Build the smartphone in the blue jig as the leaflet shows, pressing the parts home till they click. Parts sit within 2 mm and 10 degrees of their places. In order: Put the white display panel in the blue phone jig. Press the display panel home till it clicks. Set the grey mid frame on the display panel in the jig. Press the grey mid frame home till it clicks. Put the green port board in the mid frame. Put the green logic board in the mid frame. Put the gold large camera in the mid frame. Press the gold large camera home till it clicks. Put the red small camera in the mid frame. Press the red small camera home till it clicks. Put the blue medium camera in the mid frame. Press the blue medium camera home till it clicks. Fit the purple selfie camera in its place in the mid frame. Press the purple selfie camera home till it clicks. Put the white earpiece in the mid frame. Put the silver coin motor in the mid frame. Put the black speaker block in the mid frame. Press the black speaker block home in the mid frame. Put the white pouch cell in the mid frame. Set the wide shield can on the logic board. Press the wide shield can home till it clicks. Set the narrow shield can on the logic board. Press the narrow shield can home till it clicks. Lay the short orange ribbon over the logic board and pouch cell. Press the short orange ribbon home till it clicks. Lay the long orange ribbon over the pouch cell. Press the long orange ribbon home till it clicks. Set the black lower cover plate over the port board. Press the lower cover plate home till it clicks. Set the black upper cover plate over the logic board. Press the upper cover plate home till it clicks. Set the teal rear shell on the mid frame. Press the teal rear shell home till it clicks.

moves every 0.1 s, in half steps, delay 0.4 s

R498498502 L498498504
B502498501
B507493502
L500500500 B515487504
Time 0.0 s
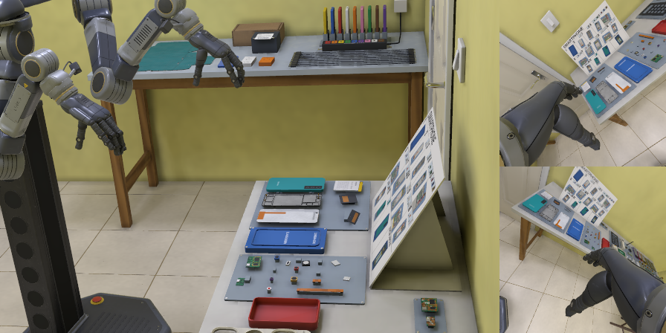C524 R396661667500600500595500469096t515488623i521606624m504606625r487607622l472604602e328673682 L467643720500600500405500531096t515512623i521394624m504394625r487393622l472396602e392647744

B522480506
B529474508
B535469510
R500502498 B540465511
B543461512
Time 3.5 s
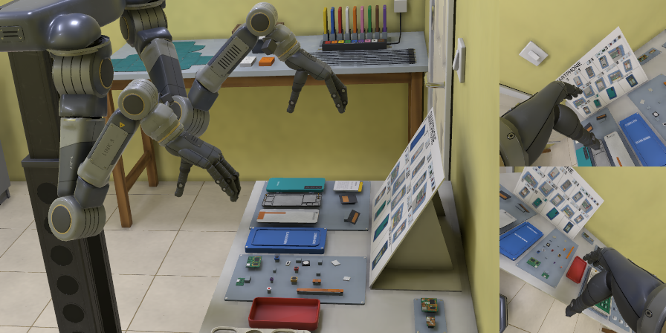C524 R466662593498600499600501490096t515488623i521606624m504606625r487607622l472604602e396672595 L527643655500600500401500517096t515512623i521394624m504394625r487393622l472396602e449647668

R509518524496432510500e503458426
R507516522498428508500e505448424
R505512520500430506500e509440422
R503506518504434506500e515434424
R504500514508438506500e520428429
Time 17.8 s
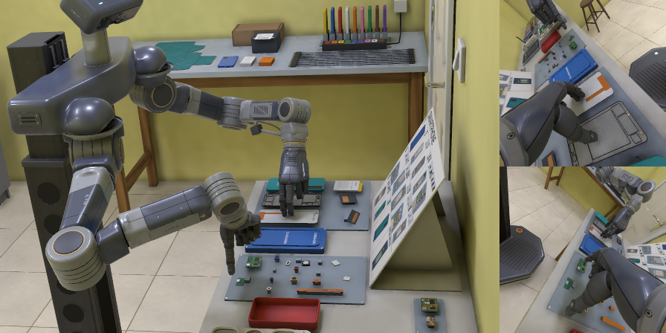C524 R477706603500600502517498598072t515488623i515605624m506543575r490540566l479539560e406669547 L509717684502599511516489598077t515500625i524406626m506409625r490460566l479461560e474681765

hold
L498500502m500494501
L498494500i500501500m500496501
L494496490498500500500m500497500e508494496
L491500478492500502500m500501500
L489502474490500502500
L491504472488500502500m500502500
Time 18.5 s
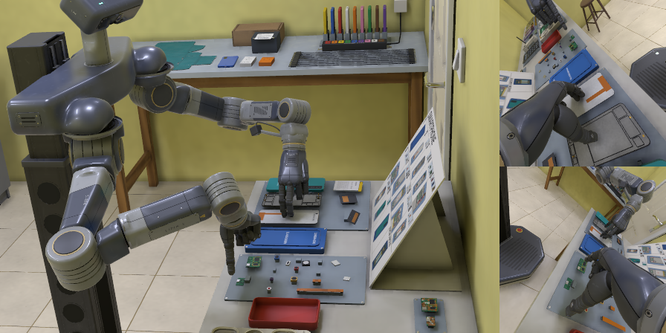C524 R477706603501600502517498598072t515488623i515605624m506543575r490540566l479539560e406669547 L509716684502599511516489598079t515500625i524406626m506405626r490460566l479461560e474681765

L491504472488500502500
L491504474490500502500
L493508484494500500500
L496514494
L498512500
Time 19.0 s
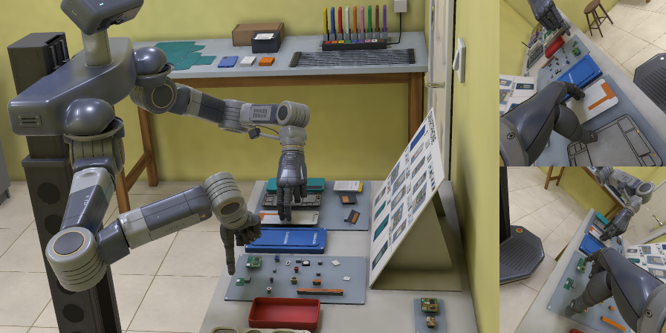C524 R477706603501600502518498598072t515488623i515605624m506543575r490540566l479539560e406669547 L507717677500600503516497599079t515500625i524407625m506406626r490460566l479461560e474685763

L498510502
hold
hold
Lt500499500i500503500m500503500
Lt500497500i500505500m500504500
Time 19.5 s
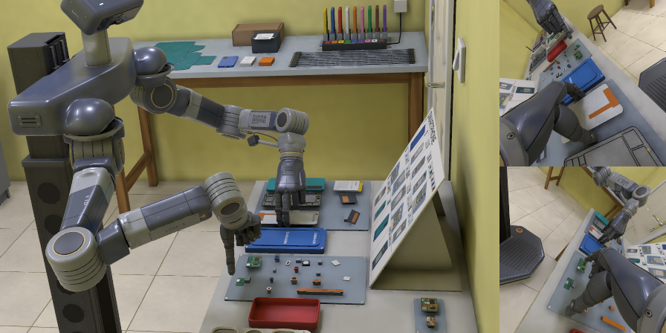C524 R477706603500600502517498598072t515488623i515605624m506543575r490540566l479539560e406670547 L506720674500600500516500599079t515500625i524407625m506406626r490460566l479461560e473687761

Lm500499500
Lt500497500i500505500
Lt500502500i499500500m500500499
Lt500495500i500503500m500504499r500500499
Lt500486500i499506500m500508499r500500497l501500497
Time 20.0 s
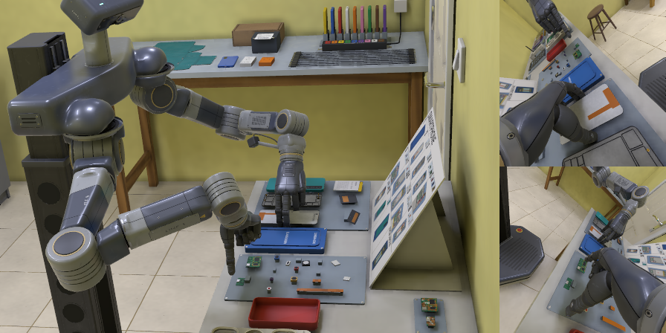C524 R477706603500600502518498598072t515488623i515605624m506543575r490540566l479539560e406670547 L506720673500600499516500599075t515498625i524410625m506407626r490460566l479461560e472687761

Lt501480500i500509500m500509500
Lt501483500i499510500r500500497
Lt501482499i499513499m500509499r500500497l501500498
Lt501482499i499513500m500509499r500500497l501500498
Lr500500497l500500498
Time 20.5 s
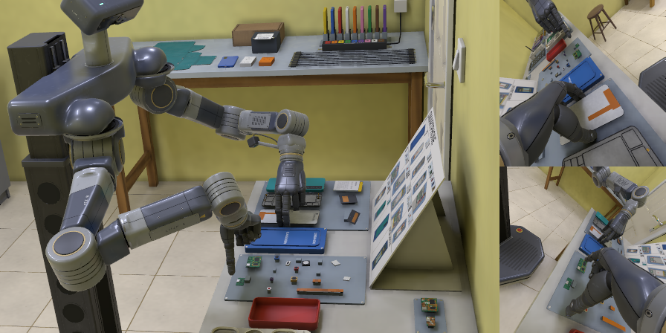C524 R477706603500600502517498598072t515488623i515605624m506543575r490540566l479539560e406670547 L506720674500600500516500599070t515496625i524411625m506410625r490460564l479461558e472687761

Lt501481499m500507500r500500497l500500498
Rt500503501i500492502
Rt500511502i500484501 L500494502r500499498l500499498
Rt500511501i500485498 L500486502
Rt500512500i500489492 L498478500
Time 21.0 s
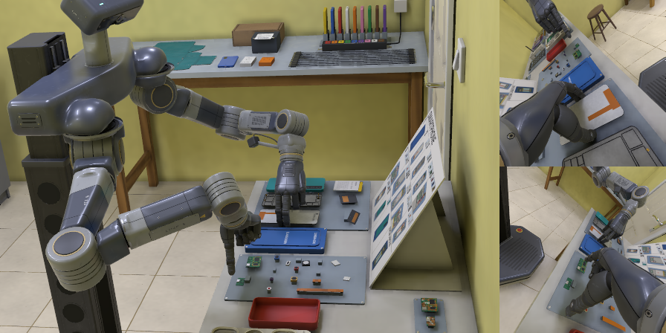C524 R477706603500600502517498598072t515488623i515605624m506543575r490540566l479539560e406670547 L506720674500600500516500599069t515496625i524412625m506411625r490460560l479461555e472687761

Rt500508496 L498470496r499499498l500499499
Rt500510491i500496492 L497470480500498502500e524478489
Rt500505493i500497493 L495474462500498506500
Rt500503494 L496484438502498506500t502481499r500498499l500499499
Rt500503497i500499500 L495494420502498506500
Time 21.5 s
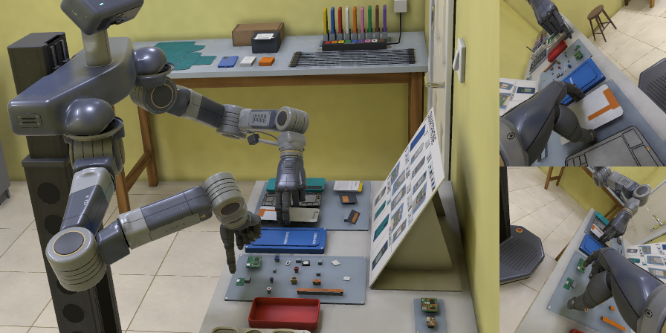C524 R477706603500600502517498598048t515502624i515585620m506543575r490540566l479539560e406670547 L506717673500600500516500599069t515496625i524412625m506411625r490459558l479460552e474685761

Rt500507498i500495500m500500498r500501499l500500499 L493502416502498506500
Rt500502498i500499500m500500499r500501500 L493508420500498506500e532490439
Rt500504500i501495498m500500499r500500499 L494510440500498504500
Rt500507500i501492498m500500497r500500497l501500497 L495512464500498504500
Rt500498498i500503500m500500501r500500501l501500501 L497510484
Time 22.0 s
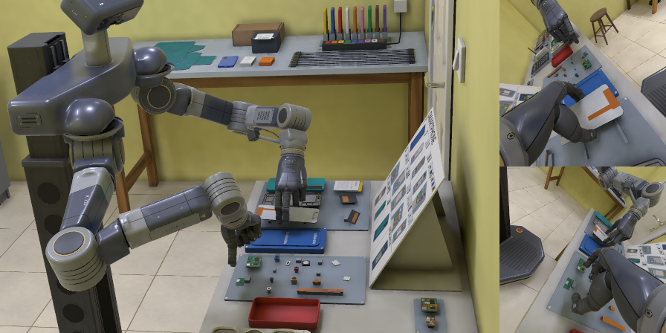C524 R477706603500600502518498598037t516511615i515582613m506543575r490540566l479539560e406670547 L505713658495600501515500599069t515496624i524412625m506411625r490457556l478458551e484681748

Rt500496497i499506501r500500501 L498506498
Rr500500502l500500502 L498504502
hold
hold
hold
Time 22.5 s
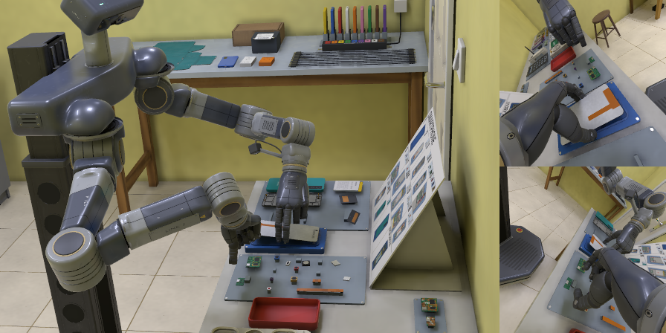C524 R477706603501600502517498598030t515516613i516577612m506543573r490540565l479539559e406670547 L504716646491600501513500599069t516496624i524412625m506411625r490457556l478458551e487681741

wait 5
L498500502500500496500
L498502502
L498504502498500496500
L498504502
L498504502
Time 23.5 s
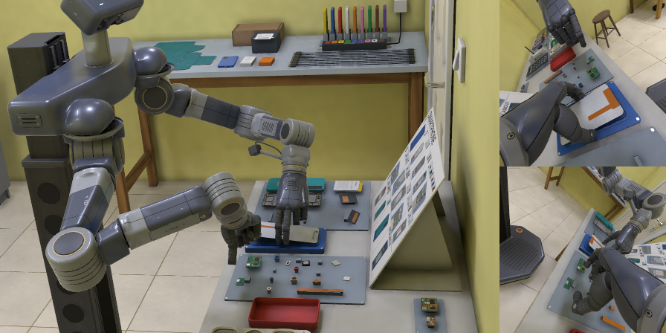C524 R477706603500600502518498598035t515512611i515581612m506543574r490540566l479539560e406670547 L504716646491600501513500599069t516496624i524412625m506411625r490457556l478458551e487681741

Lt500485500i499509500m500506499
Lt500495500i500503500m500502500
Lt500501500i500499500m500499500
Lt500502500i500498500m500498500
Lt500503500i500496500m500496500
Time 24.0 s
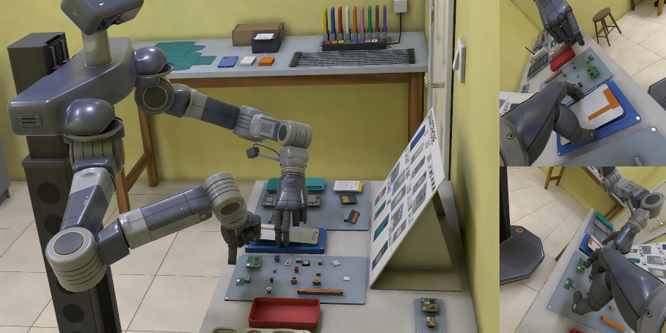C524 R477706603501600502517498598035t515512611i515581612m506543574r490540566l479539560e406670547 L504717646494600500513500599069t516496624i524412625m506411625r490457556l478458551e487682742

L498500502m500496500
hold
Li500498500r500501504l500501503
hold
L498492502r500502507l501502506
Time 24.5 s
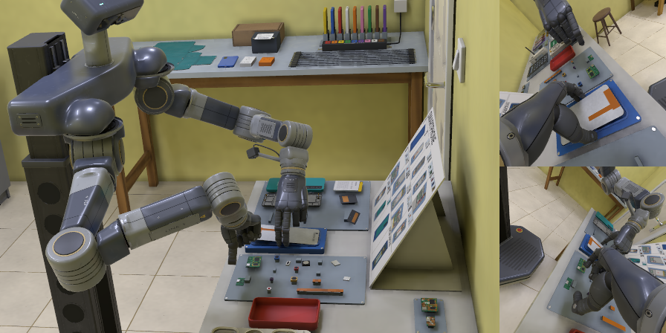C524 R477706603500600502518498598035t515512611i515581612m506543574r490540566l479539560e406670547 L504718646494600500513500599076t515499624i524409625m506408625r490457556l478458551e487682742

L500484504502500500500l500501503
L503486520506502496500r500499503l500500503
L507492536510502492500r500500502l500500502
L507494540512500490500r500500502
L505494536510500492500e503480518
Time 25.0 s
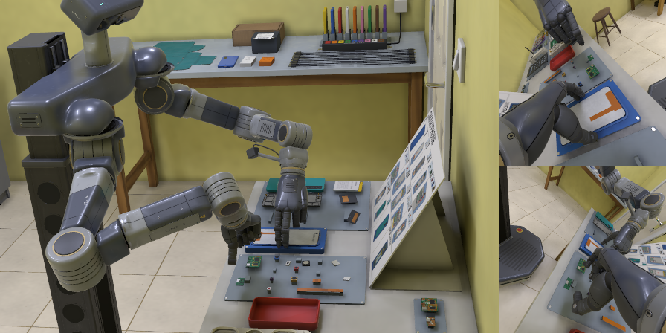C524 R477706603500600502517498598035t515512611i515581612m506543574r490540566l479539560e406670547 L504717646494600501513500599079t515500624i524407625m506406625r490459562l478460556e487681741

L505496530508500494500r500501501l501500501
L503498522506500496500r500501501
L502498512
Ll500501501
hold
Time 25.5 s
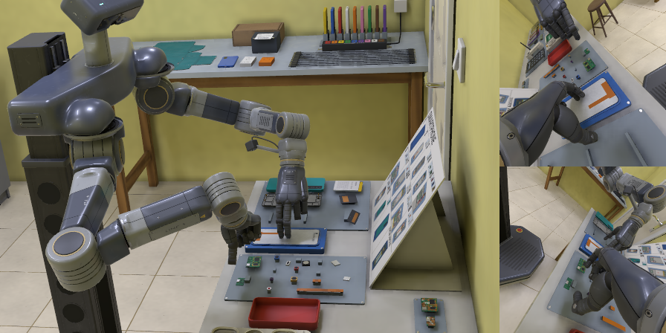C524 R477706603501600502517498598035t515512611i515581612m506543574r490540566l479539560e406670547 L506715655500600510514490599079t515500624i524406625m506406625r490459565l478460558e487677746

hold
L498506500
L496516502500500498500
L496520502
L498520502
L498528502
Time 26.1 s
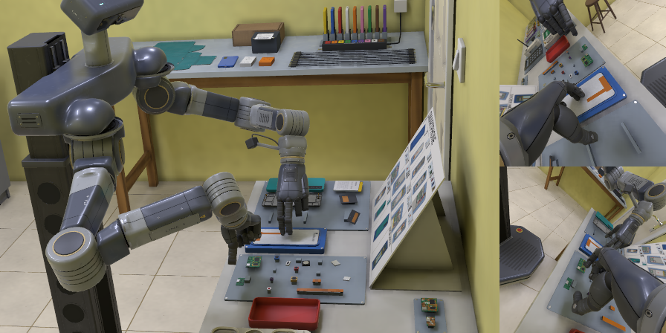C524 R477706603500600502518498598035t515512611i515581612m506543574r490540566l479539560e406670547 L507715657501599512514488598079t515500624i524406625m506406625r490460566l478461560e487677747

L498534504m500498501
L498532504i500498500
L498532504i500497500m500496501
hold
Li500496500m500495501
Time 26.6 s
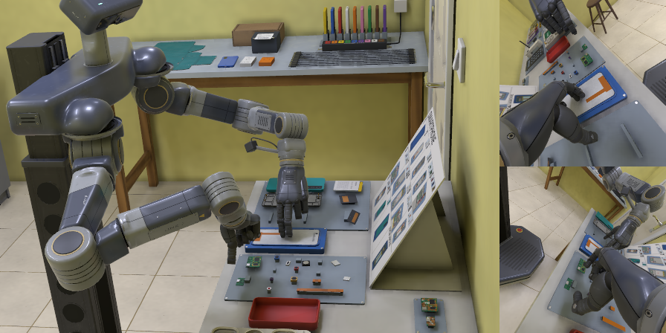C524 R476706603501600502517498598035t515512611i515581612m506543574r490540566l479539560e406669547 L507717656502600508513491599077t515500624i524408625m506408625r490460566l478461560e486679748

Rt501504495i501496495 L498530504i500495500m500494501
Rt502511495i502489495 L498524504
Rt500509499i501491499m500500499r500500499l500500499 L498516504i500494500m500493501
Rt500501499i500500499m500501500r499500500l501500500 L498504504
Rt500502499i500498499m500500501r499500500l501500500 L498492506m500494502
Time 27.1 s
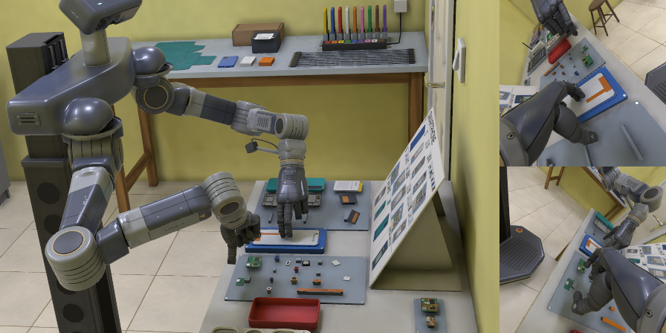C524 R476706603501600502517498598035t515512611i515581612m506543574r490540566l479539560e406670547 L507717656502600506513494599077t515500624i524409625m506409625r490460566l478461560e485680748

Rt500498498m500500501r500500501 L497480518
Rt500503499r501500500 L501474538i500502500e499478522
Rt500507498i501492497m500500499r500500499l500500499 L506480562504502500500i500503500m500503499e487486542
Rt501519494i503483492m500500497r500500497l500500498 L507492580502502500500i500503500m500505499e474498551
Rt501500500i500499500m500500499r499500500l499500500 L509498590e464504559
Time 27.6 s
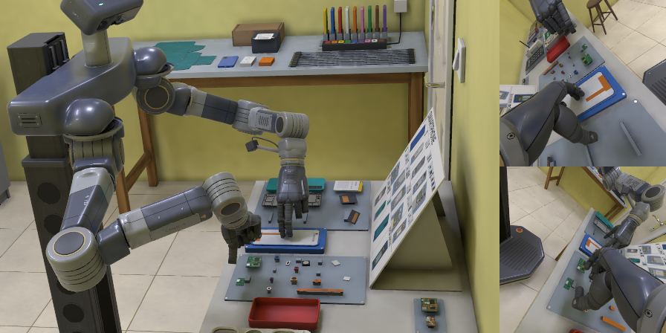C524 R477706603500600502518498598022t517521607i517573608m506544575r489540566l479539560e406670547 L507716658502599510514489598083t515500624i524403625m507402626r490460566l478461560e486678748

Rt500495502i498507503m500500501r500500501l500500501 L509500592500502500500
Rt500491503 L511500592
L511500590
L509502592e458500545
Ri500501500 L509504590502502500500e461496541
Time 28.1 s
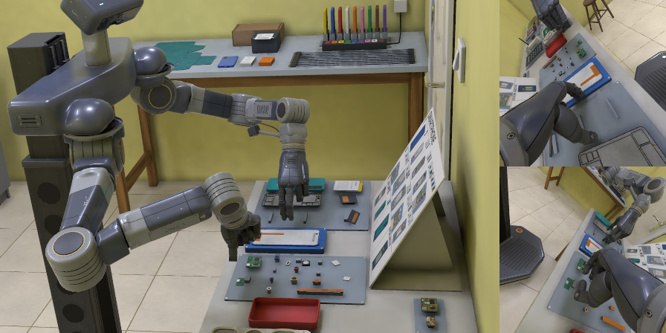C524 R477706603501600502517498598008t517530604i518563605m506543573r490540565l478539559e406670547 L509712677502599512514488598079t515500624i524406625m506406626r490460566l478461560e478678763

L507504576e467498529
L506506558500502500500e475500519
L503506536
L501504518
L500502506
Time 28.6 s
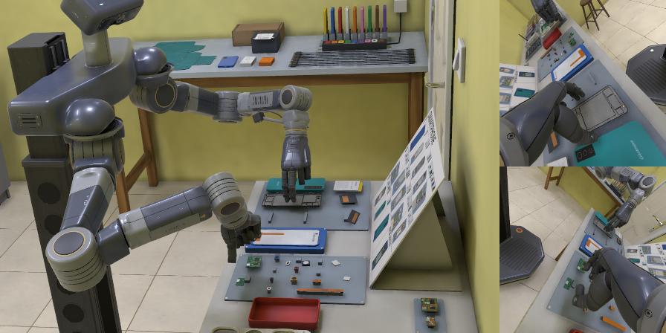C524 R477706603501600502517498598018t517524606i517570607m506543574r490540566l478539560e406669547 L512713702503599512516488598079t515500624i524406625m506406626r490460566l478461560e466678775

hold
hold
L498500500
hold
hold
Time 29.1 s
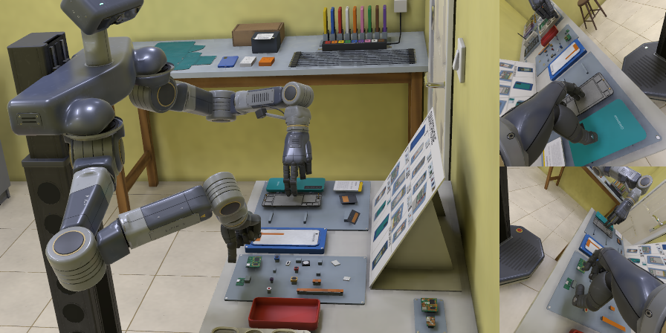C524 R477706603500600502518498598018t517524606i517571607m506543574r490540566l478539560e406669547 L513714709503599512517488598079t515500624i524406625m506406626r490460566l478461560e464679776

hold
hold
R498500500
hold
R498500498
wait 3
L498508500
L500514500
L500514500
L498510500
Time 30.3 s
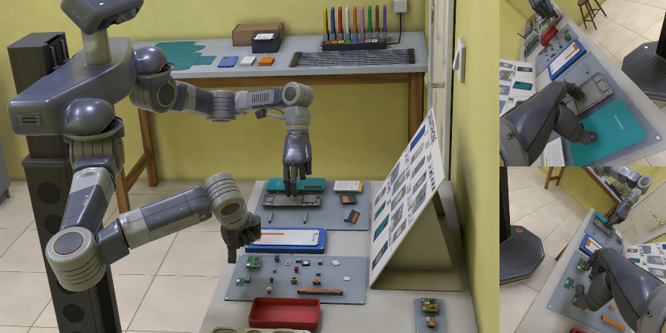C524 R477706602500600502518498598018t517524606i517571607m506543574r490540566l478539560e406670547 L513714709503599512517488598079t515500624i524406625m506406626r490460566l478461560e464679776

L498506496
L496504492
L496504490
L496504490502500502500m500496500
L496504492i500498500
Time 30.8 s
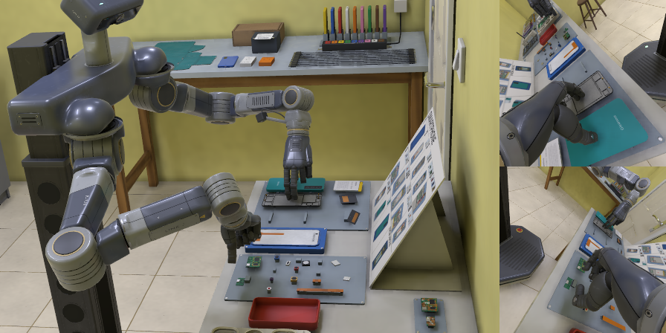C524 R477706602501600502517498598018t517524606i517571607m506543574r490540566l478539560e406670547 L513717708503599512517488598079t515500624i524406625m506407625r490460566l478461560e463680776

Li500497500m500494500
hold
Lm500496501
hold
hold
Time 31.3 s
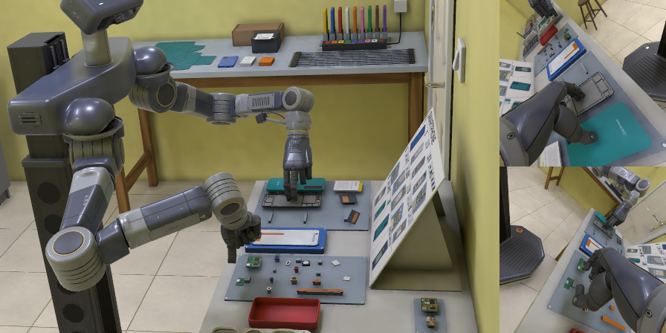C524 R477706602500600502517498598018t517524606i517571607m506543574r490540566l478539560e406670547 L513717706502599511516488598078t515500624i524407625m506408625r490460566l478461560e464681775

hold
L498498502i500501500
L498494498m500496501
L494494486496500500500
L491496476490500502500m500499500
L489498472490500502500m500502499
L489500470490500502500m500503499
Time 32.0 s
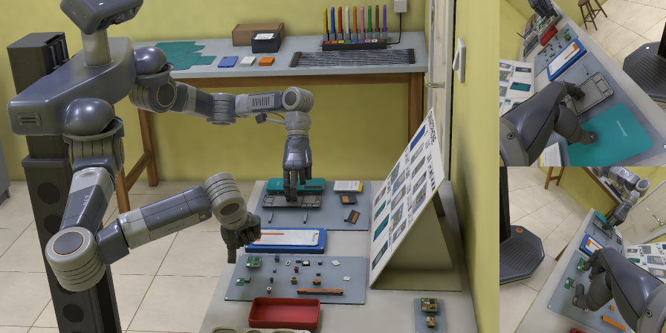C524 R477706602500600502518498598018t517524606i517571607m506543574r490540566l478539560e406670547 L513716706502599512516488598080t515500624i524406625m506405626r490460566l478461560e465680775

L489500470488500502500e500510494
L491500472488500502500m500501500
L493506484
L496512496
L498514502
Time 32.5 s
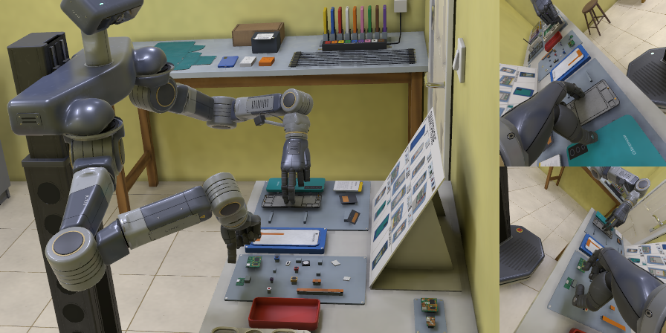C524 R477706602501600502517498598018t517524606i517571607m506543574r490540566l478539560e406670547 L511716699500600503517497599080t515500624i524406625m506405625r490460566l478461560e464684773

L498514502
L498510500
L500506500
hold
L498500502
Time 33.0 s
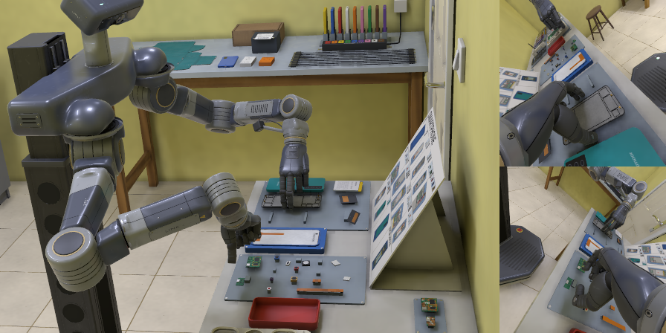C524 R477706602501600502517498598018t517524606i517571607m506543574r490540566l478539560e406670547 L510719695500600499517501599079t515500624i524406625m506405625r490460566l478461560e463686772

Lt500495500i500504500m500504500
Li500505500m500505500
Lt500495500i500505500m500505500
Lt500498500i500505500m500505500
Lt500497500i500501500m500501500
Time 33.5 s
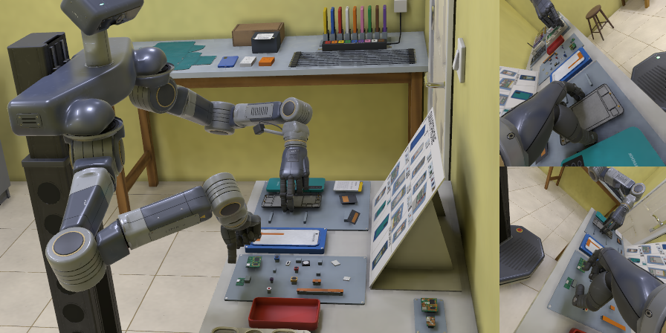C524 R477706602500600502517498598018t517524606i517571607m506543574r490540566l478539560e406670547 L510720695500600499517501599077t515499624i524407625m506406625r490460566l478461560e463687772

Lt500488500i500504500m500504500r500499498l500500498
Lt500480500i499507501m500507500r500500497l501500497
Lt501479499i499509500m500509499r500500497
Lt501480499i499511500m500511499r500500497l501499497
Lr500500497
Lr500500497l501499498
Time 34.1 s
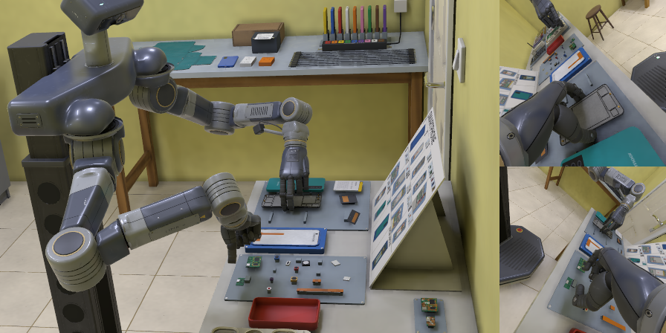C524 R477706602500600502517498598018t517524606i517571607m506543574r490540566l478539560e406670547 L510720696500600499517501599069t515495624i524410625m506410625r490460564l479461558e463687772

Lt501480499r500500497l500500498
hold
Lr500499497l500500498
L498494500
L498486500
L498476498r499499499l500499499
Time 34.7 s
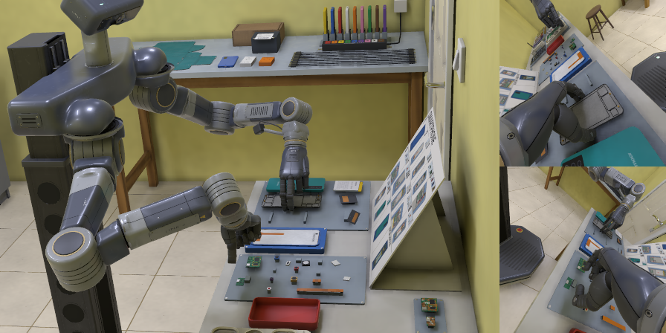C524 R477706602500600502517498598018t517524606i517571607m506543574r490540566l478539560e406670547 L510720696500600499517501599069t515495624i524411625m506411625r490460559l479460554e463687772

L498472494
L495472478
L493476458500500502500r500499499l500499499
L492484434500500504500e541486469
L489492416e547488460
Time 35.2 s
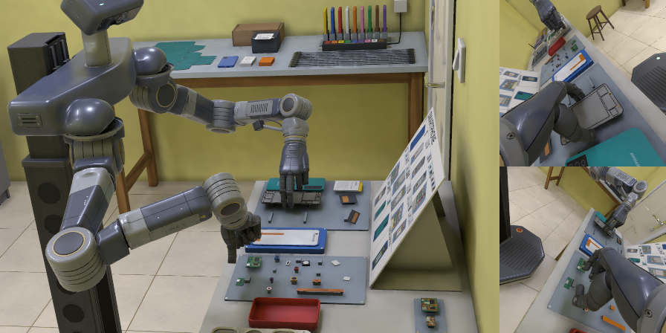C524 R477706602500600502517498598018t517524606i517571607m506543574r490540566l478539560e406670547 L510716695500600499517501599069t515495624i524411625m506411625r490458557l478459552e464685772

L487498408500500502500e548492452
L487500406500498502500e548492444
L487500408500498502500e546492440
L487500408500500502500e542492435
L489504412500500502500e536492435
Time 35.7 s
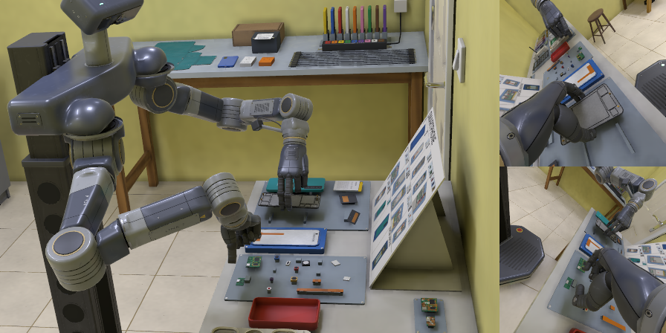C524 R477706602500600502518498598018t517524606i517571607m506543574r490540566l478539560e406670547 L507712676497600500517501599069t515495624i524411625m506411625r490458556l478458551e475682763

L489508422
L492512444500500500500
L495510466500498502500
L497508484
L498508496
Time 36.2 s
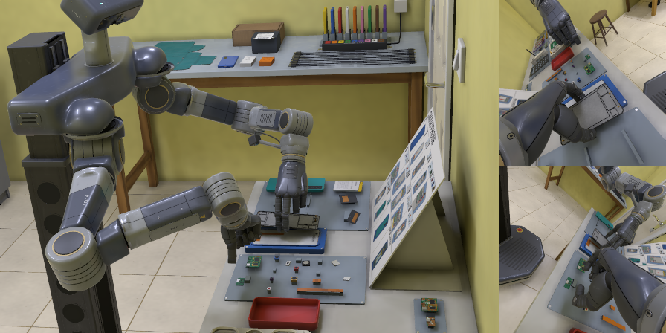C524 R477706602500600502517498598018t517524606i517571607m506543574r490540566l478539560e406669547 L504714651495600501516500599069t515495624i524411625m506411625r490458556l478458551e486680746

hold
hold
hold
hold
hold
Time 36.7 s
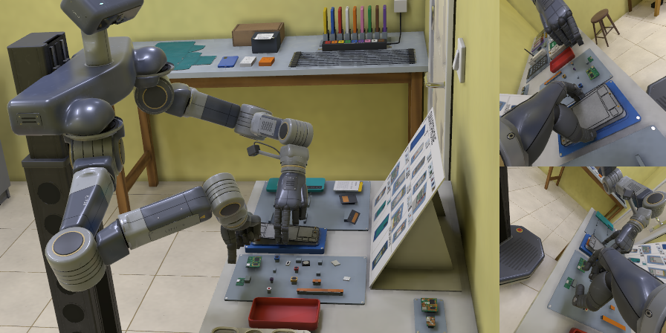C524 R477706602501600502517498598018t517524606i517571607m506543574r490540566l478539560e406669547 L504716646494600501515500599069t515495624i524411625m506411625r490458556l478458551e487680741

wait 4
L498502504498500496500
L498502504498502494500
L498502504
L498504504
L498504502t502480499m499510499r500499500
L498502502t502485499i500508500m499508499
Lt500495500i500503500m500503500r499500500
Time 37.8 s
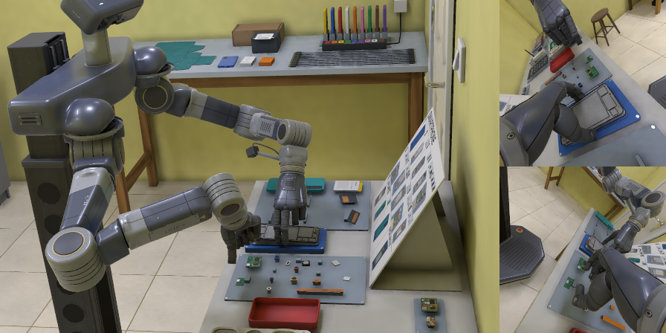C524 R477706602501600502517498598018t517524606i517571607m506543574r490540566l478539560e406669547 L504717646496600500516500599069t515495624i524411625m506411625r490458556l478458551e487681742

Lt499501500i500499500m501499500r500501500
Lt499502500i500498500m501498500
Lt500502500i500496500m500496500
Lt500503500i500496500m500496500
Lt500502500i500498500
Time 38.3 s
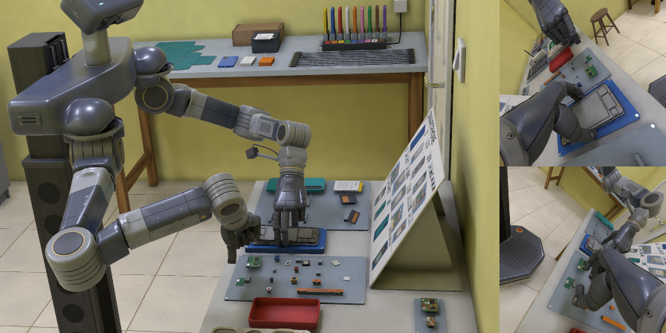C524 R477706602501600502518498598018t517524606i517571607m506543574r490540566l478539560e406669547 L504717646496600500516500599070t516496624i524411625m506411625r490457556l478458551e486681742

Lt500502500m500499500r500501502l500501501
Lr500501506l501502505
L498490502r500501505l500501504
L500484504502500498500l500501503
L503484518506500496500r500500502l501502503
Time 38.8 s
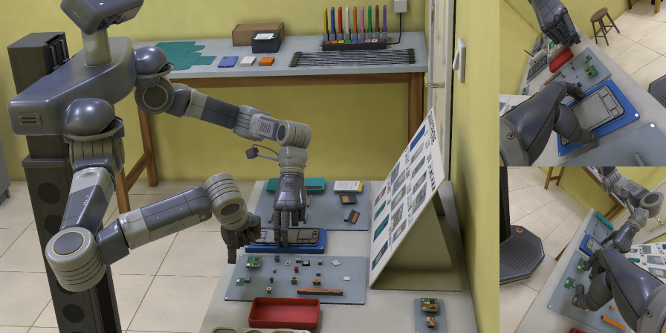C524 R477706602500600502518498598018t517524606i517571607m506543574r490540566l478539560e406670547 L504718646496600500516500599078t515500624i524406625m506406625r490458556l478458551e486681742

L507490536510500494500r500500502l501502503
L509494540512500494500r500500502e503480520
L507496536510500496500r500500502l500500502e505480516
L505496528508500496500r500500502
L503496520506500496500r500500502l500499501
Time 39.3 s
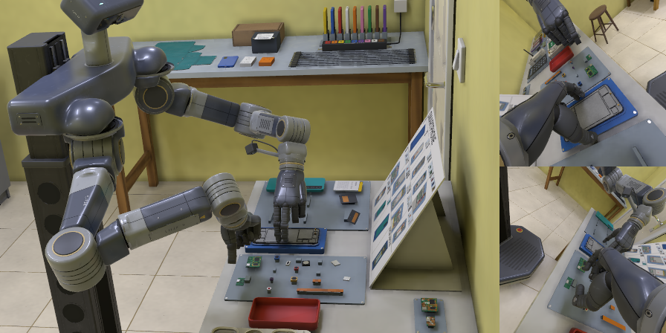C524 R477706602500600502517498598018t517524606i517571607m506543574r490540566l478539560e406669547 L505715650499600505516496599079t515500624i524406625m506406625r490459563l479462557e487679744

L502496512504500498500
hold
hold
hold
L500508500
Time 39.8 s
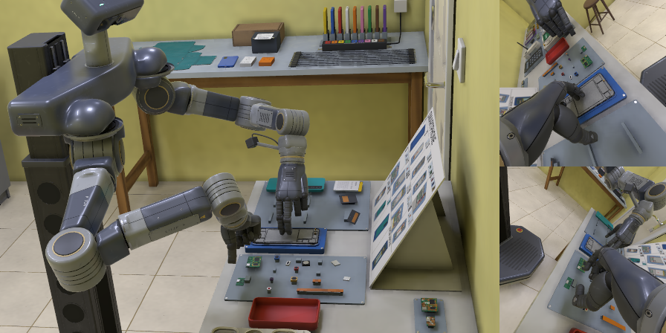C524 R477706602501600502517498598018t517524606i517571607m506543574r490540566l478539560e406670547 L507714657502599512516488598079t515500624i524406625m506406625r490459565l478461559e488676747

L500516500
L498520502
L498522504
L500528504
L500534504i500499500
L500534504m500498501
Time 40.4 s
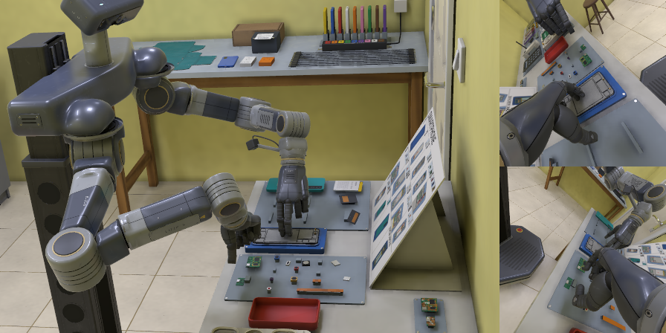C524 R477706602501600502517498598018t517524606i517571607m506543574r490540566l478539560e406670547 L507716656502599511516489598078t515500624i524407625m507407625r490459566l478461559e487677747

Li500498500m500497501
R502500500 Li500497500m499496501
hold
L500530504i499496500m499495502
R502504500 L500524504
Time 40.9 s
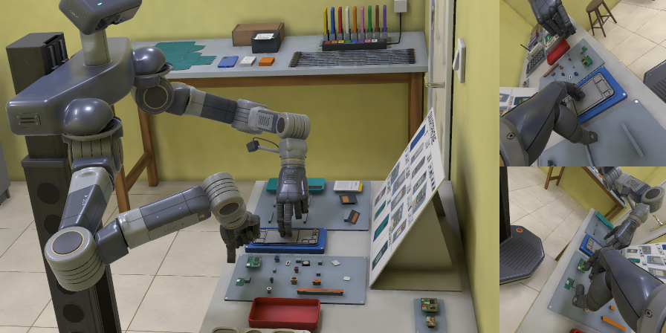C524 R476706603501600502518498598018t517524606i517571607m506543574r490540566l478539560e406670547 L507717656502600506516493599077t515500624i524408625m507408624r490459566l478461559e486679748

R502508500 L500516504t500495500i500503501m499502502
R502516500 L502502506t500494500i500505500m500504501
R502526502 L506486512
R502534504 L521472531506500500500t500487500i499506500m500508499r500500499e506474512
R500538504 L534464549500502500500t501471497i499514500m499516498r500500497l501499498e499476526
R500540504500500500500 L550472570496502500500t500501500i500499500m499500500r500500501l500500501e489486536
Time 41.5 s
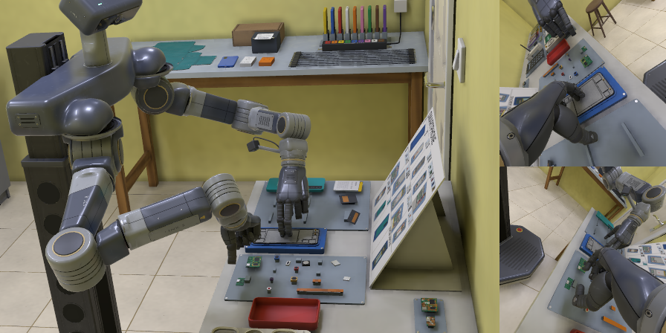C524 R477707603501600502517498598018t517524606i517571607m506543574r490540566l478539560e406671547 L507716656502600508516492598075t515498624i524408626m506408625r490459566l478461559e486678748

R500538502 L559484582494502500500i501495500m500495501l500500501e485492537
R500528502 L567492588496502502500i501493500r500500502
R498520502 L569498588496502502500
R498512500 L567500588494502500500
R498504500 L567500588494502500500
